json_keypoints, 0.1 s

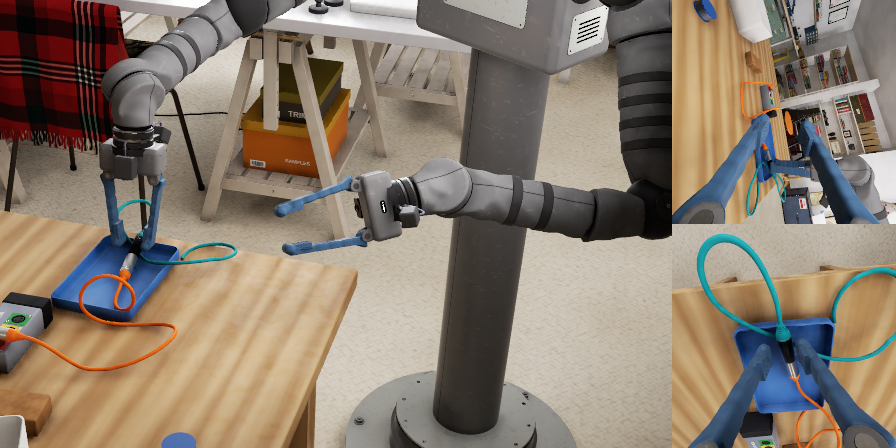R 711 -203 793, 15 11 -98, -57 82 0, 33. L 634 93 916, 90 -42 -13, -8 -45 89, 40. Camera 1504 1046 1689, -61 -60 -51, -72 70 4
{"right": {"points": [693.5, -215.5, 911.4, 726.4, -224.5, 793.3, 696.3, -181.3, 793.4]}, "left": {"points": [526.9, 143.8, 931.4, 632.0, 79.5, 942.7, 636.9, 106.3, 889.1]}}

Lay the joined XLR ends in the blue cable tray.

{"right": {"points": [691.2, -217.2, 953.3, 725.3, -228.2, 835.2, 692.3, -180.9, 835.3]}, "left": {"points": [526.9, 143.9, 931.4, 632.1, 79.6, 942.7, 637.0, 106.4, 889.0]}}
